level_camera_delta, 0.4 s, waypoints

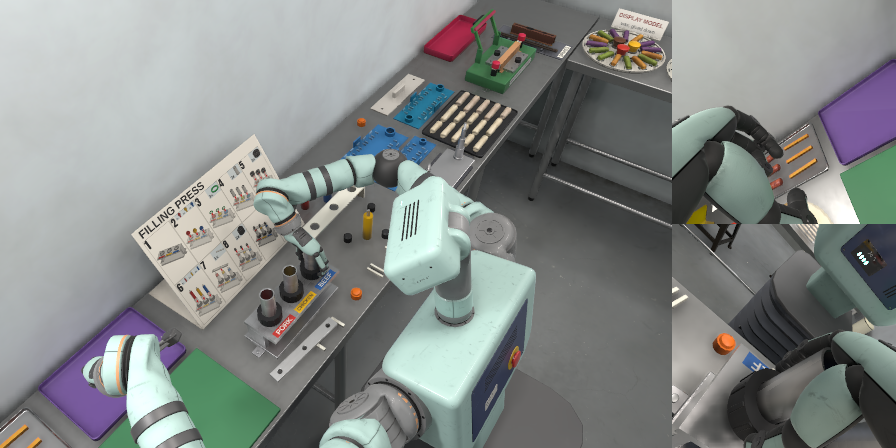R -61 1063 820, 2 100 -1, 75 -2 -66, 57, tips 11 5 104, 20 74 106, 5 74 106. L -359 846 395, 0 100 0, 94 0 -35, 21, tips 14 -16 90, 14 -62 92, 5 -37 63. Base. Camera 1181, 0 75 67, 100 0 0

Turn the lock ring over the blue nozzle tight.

R500500498500406501504t501498500i500501500m500501500 L499500499500500500499t500500501m500500500 B500500500
